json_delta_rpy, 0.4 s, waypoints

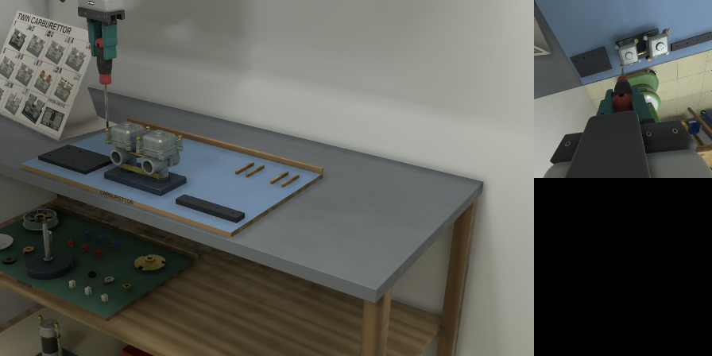R 595 62 308, 0 0 -100, -11 -99 0, 31. Base. Camera -581 -1080 705, 78 48 -39, 53 -85 2

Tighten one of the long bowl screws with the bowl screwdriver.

{"arm": {"position": {"x": 0.6, "y": 2.8, "z": 0.0}, "rotation": {"roll": 0.2, "pitch": 0.0, "yaw": 54.1}, "grip": 0.23}, "base": {"forward": 0.0, "left": -0.2, "turn_left": 0.0}}
